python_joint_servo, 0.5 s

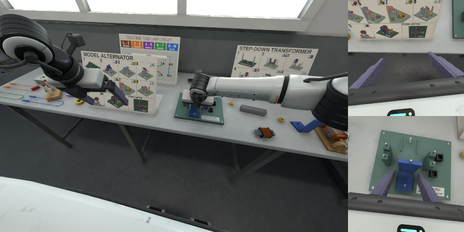R joints 93 6 -110 76 -114 63 79, 619 0 51, 51 0 -86, 1 -100 1, 66. L joints 90 79 -73 130 -101 91 60, 429 342 192, 41 7 -91, 18 -98 0, 128. Torso joints 327. Base. Head 12 48. Camera 147 17 494, 65 14 -75, 21 -98 0
right.servo_j([1.627, 0.112, -1.912, 1.323, -1.984, 1.106, 1.377])
right.gripper.move(0.066)
left.servo_j([1.563, 1.377, -1.273, 2.264, -1.760, 1.581, 1.040])
left.gripper.move(0.128)
torso.move(0.327)
base.move(0.000, 0.000, 0.000)
head.move(0.214, 0.844)

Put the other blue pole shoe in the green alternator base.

right.servo_j([1.738, 0.172, -1.853, 1.507, -1.931, 1.224, 1.436])
